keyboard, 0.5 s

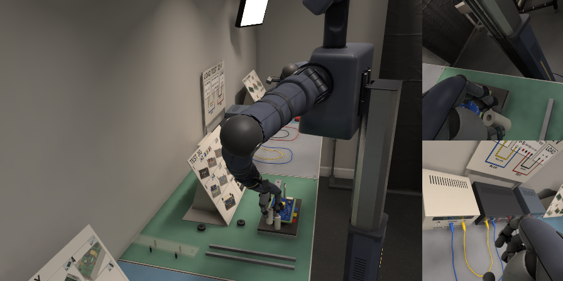R 269 509 1692, -1 100 0, -49 -1 87, 24, tips 16 20 106, 16 74 107, 6 43 74, -10 40 66, -21 39 59. L 164 670 1039, 0 100 0, -85 0 -52, 14, tips 15 -32 125, 24 -61 125, 6 -61 125, -10 -43 56, -22 -41 51. Base. Camera 822, -2 36 93, 100 5 0

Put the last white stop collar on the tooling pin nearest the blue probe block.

L> d40 r10 w110 e8 x13
